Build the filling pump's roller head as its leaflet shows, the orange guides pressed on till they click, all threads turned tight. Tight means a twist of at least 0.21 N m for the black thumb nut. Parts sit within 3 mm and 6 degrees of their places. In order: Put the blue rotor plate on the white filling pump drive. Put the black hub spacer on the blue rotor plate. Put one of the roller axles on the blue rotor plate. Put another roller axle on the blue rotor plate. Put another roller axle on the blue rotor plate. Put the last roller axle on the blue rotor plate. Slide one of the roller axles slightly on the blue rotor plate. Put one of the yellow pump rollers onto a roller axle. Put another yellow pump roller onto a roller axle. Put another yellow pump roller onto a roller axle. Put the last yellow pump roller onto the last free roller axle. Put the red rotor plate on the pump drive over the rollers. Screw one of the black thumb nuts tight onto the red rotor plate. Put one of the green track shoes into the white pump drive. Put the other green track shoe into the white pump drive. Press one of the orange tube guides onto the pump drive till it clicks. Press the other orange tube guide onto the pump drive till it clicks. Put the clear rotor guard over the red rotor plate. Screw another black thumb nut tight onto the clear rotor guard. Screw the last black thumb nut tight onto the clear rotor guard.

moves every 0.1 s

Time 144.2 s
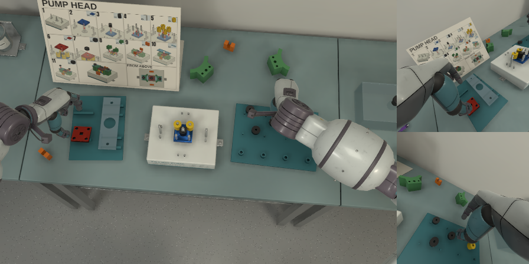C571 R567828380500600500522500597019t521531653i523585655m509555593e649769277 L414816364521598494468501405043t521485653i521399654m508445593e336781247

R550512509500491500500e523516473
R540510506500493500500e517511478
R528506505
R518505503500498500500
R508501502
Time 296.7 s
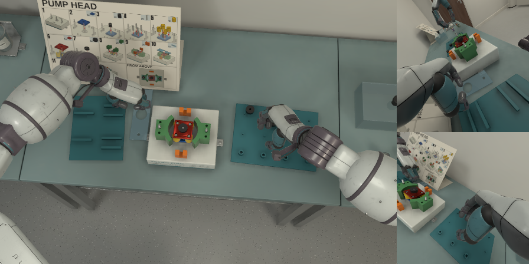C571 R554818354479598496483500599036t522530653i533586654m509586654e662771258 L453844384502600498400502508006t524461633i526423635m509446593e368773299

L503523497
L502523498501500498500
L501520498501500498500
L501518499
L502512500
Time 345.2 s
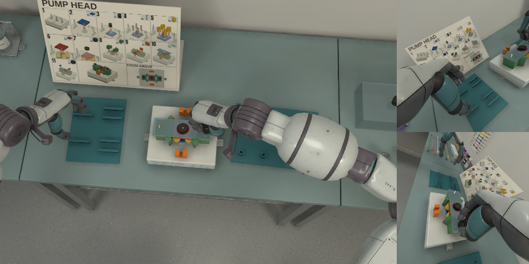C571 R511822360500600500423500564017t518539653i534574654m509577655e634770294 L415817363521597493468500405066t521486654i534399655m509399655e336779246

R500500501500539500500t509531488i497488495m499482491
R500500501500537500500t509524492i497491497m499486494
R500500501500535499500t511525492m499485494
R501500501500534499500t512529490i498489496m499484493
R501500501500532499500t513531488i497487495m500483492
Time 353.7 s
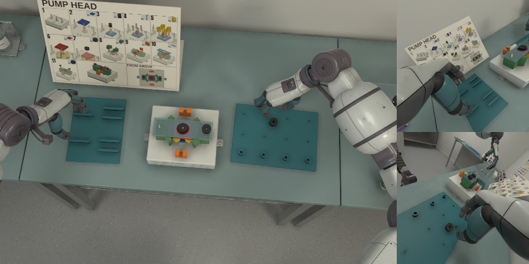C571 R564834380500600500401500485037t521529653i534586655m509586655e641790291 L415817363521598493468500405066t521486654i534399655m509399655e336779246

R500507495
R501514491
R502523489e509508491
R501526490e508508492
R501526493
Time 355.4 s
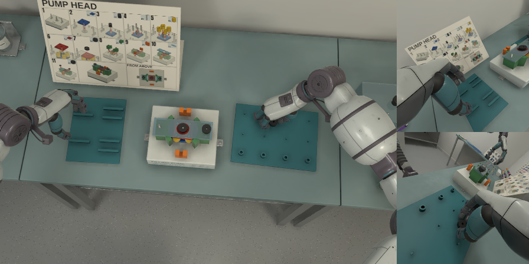C571 R565850376500600500401500485027t521534653i534581655m509581655e645797287 L415817363521598493468500405066t521486654i534399655m509399655e336780246

Rt500504500i500495500m500495500
Rt500504500i500495500m500495500
Rt500504500i500495500m500495500
Rt500500499i500499500m500499500
Rt500507498i499497499m500497498
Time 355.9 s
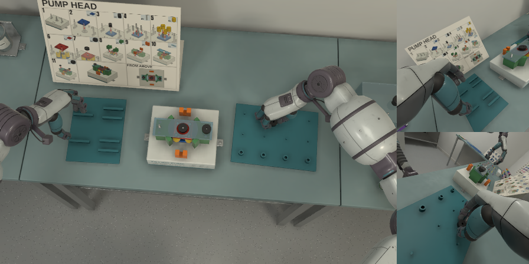C571 R565850376500600500401500485020t521536653i534577655m509576655e645797287 L415817363521598493468500405066t521486654i534399655m509399655e336780246

Rt501514496i499494498m500495497
Rt502518495i499492497m500492496
R500495500
R499485499i499491497m500492497
R495472499e499486501
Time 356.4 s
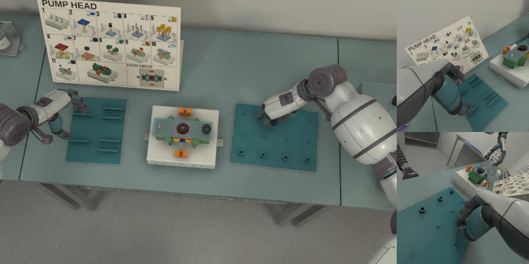C571 R565847376500600500401500485017t522539653i534576654m509576654e645796287 L415817363521598493468500405066t521486654i534399655m509399655e336780246

R487462498e496481504
R475457496500499499500e490479510
R462457494e486480513
R451460493e482480516
R445465492499499500500e478482519
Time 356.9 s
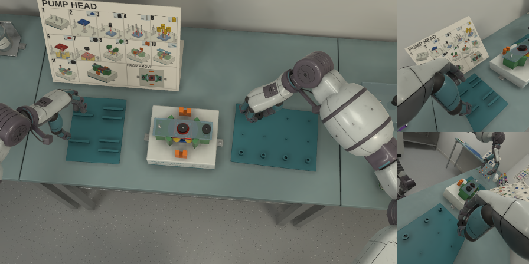C571 R551827373501600501401501484017t522539653i534576654m509576654e639786292 L415817363521598493468500405066t521486654i534399655m509399655e336779246

R441471491e475485521
R440476491e473485521
R439478491500499501500e471485521
R438478491e469486521
R438482490500499501500e467487521
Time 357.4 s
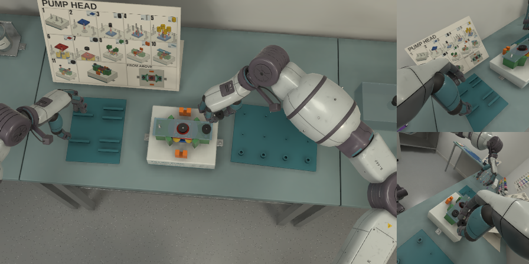C571 R520814369501600500402501482016t522539653i535576654m509575654e625778303 L415817363521598493468500405066t521486654i534399655m509399655e336779246

R437482491500499500500e463485521
R437483491500499500500e461485521
R437487491e460488519
R442493492500499501500e462492517
R448501492e466494514
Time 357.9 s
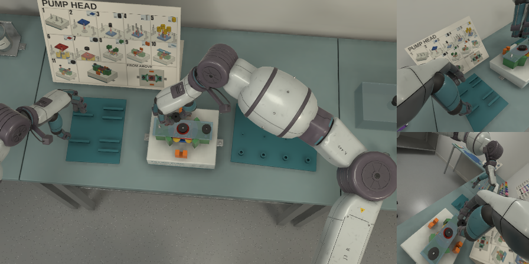C571 R486807364501600499402501481016t522539653i535576654m509575654e605771313 L415817363521598493468500405066t521486654i534399655m509399655e336779246

R460509494
R473517496
R486520499
R495517500
R499511500
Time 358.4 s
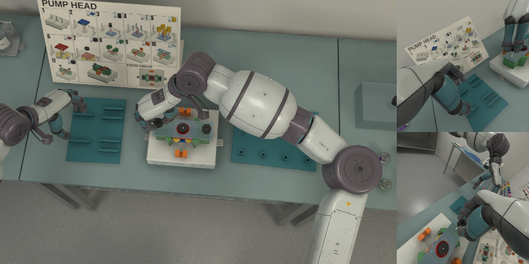C571 R476815363501600499402501480016t522539653i535576654m509575654e597773317 L415817364521598493468500405066t521486654i534399655m509399655e336779246

hold
hold
hold
hold
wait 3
R501505502
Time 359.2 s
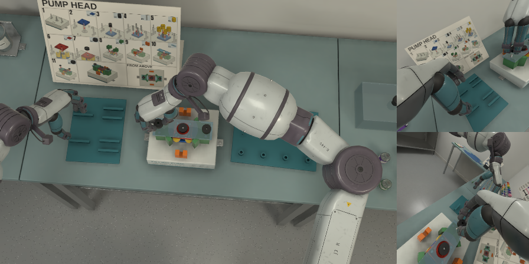C571 R476816362501600499402500480016t522539653i535576654m509574654e597774317 L415817363521598493468500405066t521486654i534399655m509399655e336779246

R501511503501499500500
R501513503e501502500
R500509501t503516495i497491497e501502500
R500504500e501502500
Re500500500
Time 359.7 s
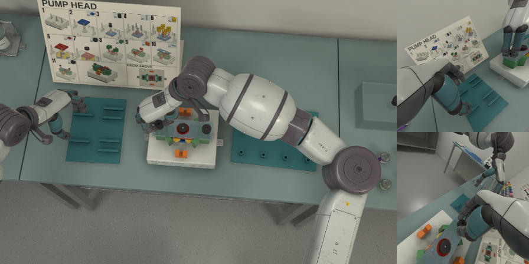C571 R476820363501600500402501480016t523539653i534576654m509575654e597777317 L415817363521598493468500405066t521486654i534399655m509399655e336780246

hold
hold
hold
hold
R500503500
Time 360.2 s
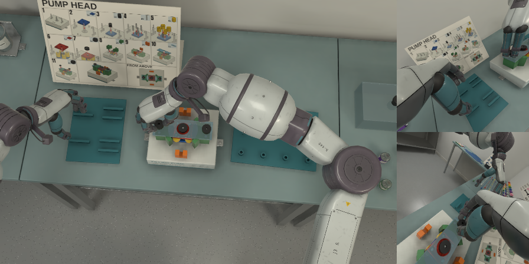C571 R476820363501600500402501480016t523539653i534576654m509575654e597776317 L415817363521598493468500405066t521486654i534399655m509399655e336779246

R501506500500503500500
R501506500500517500500
R501502499500533500500t501516496m500494498
R501501498500540500500e521462483
R501501499500540500500
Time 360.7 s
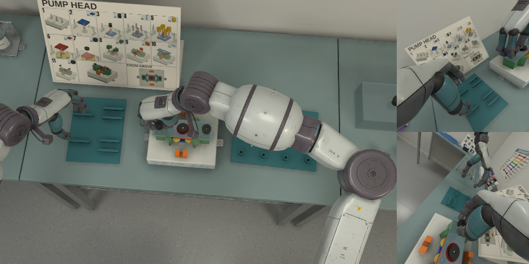C571 R476821363501600499403501523016t522539653i534576654m509575654e603768313 L415817363521598493468500405066t521486654i534399655m509399655e336779246

R500501499500538500500
R500501499501537500500e497451484
R500501499501536500500
R500502499501537500500e488476495
R500502499500538499500e490504506
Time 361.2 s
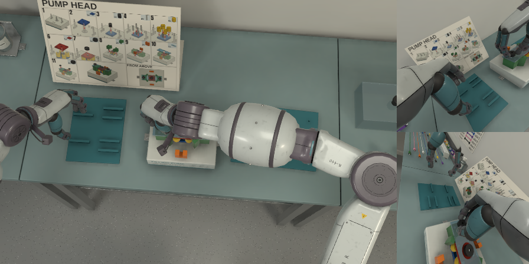C571 R476821363501600499436501577016t522539653i534576654m509575654e602748307 L415817363521597493468500405066t521486654i534399655m509399655e336779246

R500502499501538499500e487517513
R500502500501534499500
R500501500501527499500
R500501500500515499500
hold
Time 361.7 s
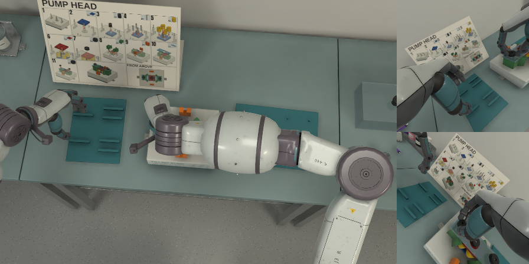C571 R476821363501600499475501597016t522539653i534576654m509575654e595750310 L414817363521598493468500405066t521486654i534399655m509399655e336779246

hold
hold
Rt501515495
R499500503500500500500t501507498i499496499m500497499
R497499507500501501500t500499500i500501500m500499500
R490499510m500501500
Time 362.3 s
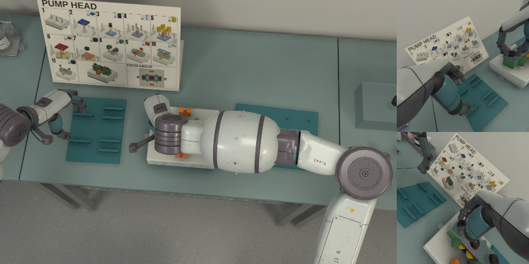C571 R476821364501600499476501597019t522536653i533575654m509574654e594751311 L415817363521598493468500405066t521486654i534399655m509399655e336779246

R483499512m500503500
R482501515t502506499i500502500
R487501520501500500500t502508498i500502500m500503500
R497501522t499506498i500506500m500506500
R507500520t497501498i500508500m500509500e502502500
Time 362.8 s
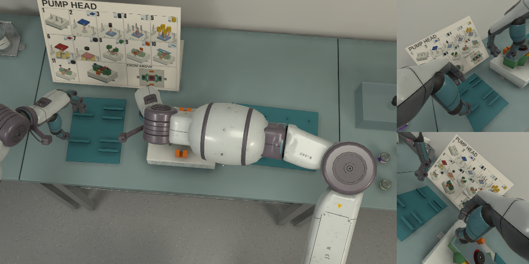C571 R469821371501600500476501597025t524534653i534579654m509578654e587753314 L414817363521597493468500405066t521486654i534399655m509399655e336779246

R515499514t496497499e509502498
R519499508t494495500e514501496
R519499499e519500494
R517501491t494492501e518498493
R511501484t496490501
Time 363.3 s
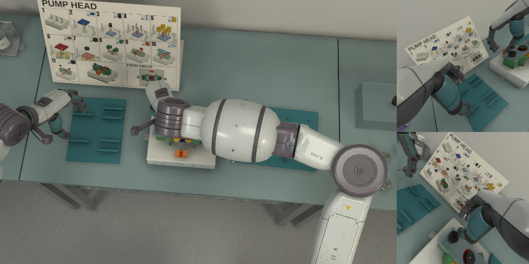C571 R477821374500600500477500597030t520536651i534586654m509586654e594753312 L415817364521597493468500405066t521486654i534399655m509399655e336779246

R504501480t498489502
R494500481t501490501
R487500486t503494501
R482500494t504498501
R481501501t503501501e483498505
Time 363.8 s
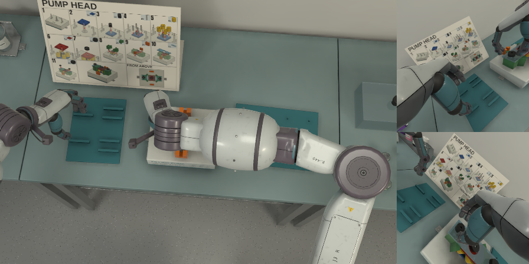C571 R474821366500600500476500597043t518522653i534586654m509586654e593752312 L415817363521598493468500405066t521486654i534399655m509399655e336780246

R484501509t504504500e484499505
R490500515t502506500e489501504
R498500518t502508499e496504503
R506500519t500510499e502504501
R514500516t497511499
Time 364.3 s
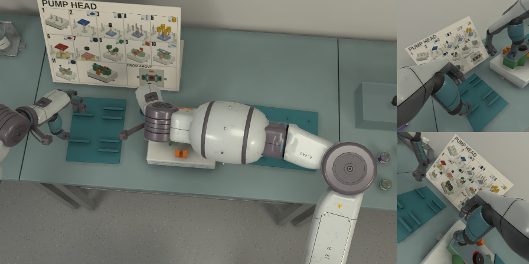C571 R469821371500600500476500597043t526523654i534586654m509586654e587752314 L414817363521598493468500405066t521486654i534399655m509399655e336779246

R520501510t493509499
R523501501
R520500492t490499499
R512500484t492495500
R504501480t495492501e508495495
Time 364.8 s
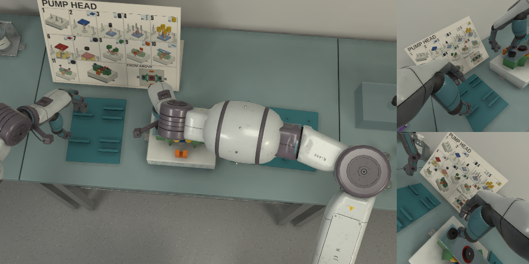C571 R478821372500600500477500597029t519537652i534586654m509586654e595753311 L415817364521598493468500405066t521486654i534399655m509399655e336779246

R494501481t498492501e499494498
R488500486t502493501e492495501
R483500493t505494501e485497504
R481501501t508498501e482500506
R482501509t509501501e483501506
